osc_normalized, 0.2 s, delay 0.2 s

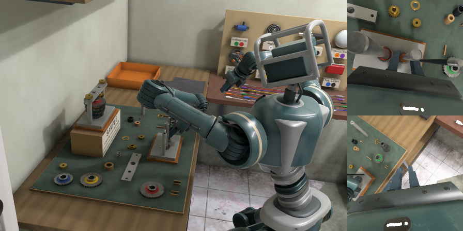R 422 -138 220, 56 0 -83, 0 -100 1, 18. L 442 168 61, 42 38 -83, 67 -75 0, 29. Base. Camera -514 1008 825, 66 -59 -46, -64 -77 8

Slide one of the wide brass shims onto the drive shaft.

[0.000, 0.000, 0.000, 0.000, 0.000, 0.000, 0.67, -0.018, -0.015, 0.036, 0.000, 0.000, 0.000, 0.32, 0.000, 0.000, 0.000]
